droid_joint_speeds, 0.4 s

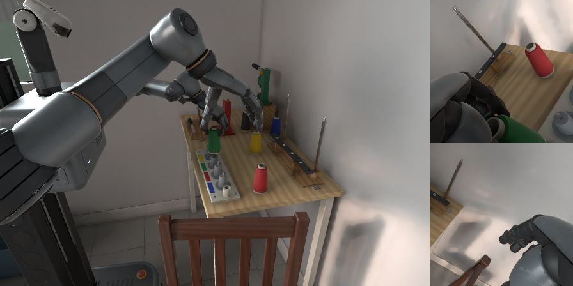R joints 87 92 -51 128 90 -85 60, 514 -208 385, 0 1 -100, 100 0 0, 96, tips 17 -13 122, 29 106 123, 6 107 125, -18 107 121. L joints 34 77 -31 135 59 -71 46, 524 188 174, 0 0 -100, -95 30 0, 35, tips 16 -20 123, 26 -72 125, 6 -72 125, -13 -42 57. Torso joints 577. Base. Camera 411 -766 628, 11 88 -47, 99 -13 -2

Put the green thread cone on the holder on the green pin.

[0.00, 0.00, 0.00, 0.00, 0.00, 0.00, 0.00, 0.00, 0.000, 0.000, 0.000, 0.000, 0.000, 0.000, 0.000, 0.000, 0.000, 0.000, 0.000, 0.000, -0.13, -0.05, -0.12, -0.01, -0.23, 0.11, 0.03, 0.79, 0.000, 0.000, 0.000, 0.000, 0.000, 0.000, 0.000, 0.000, 0.000, 0.000, 0.000, 0.000, 0.000, 0.000, 0.000, 0.000]
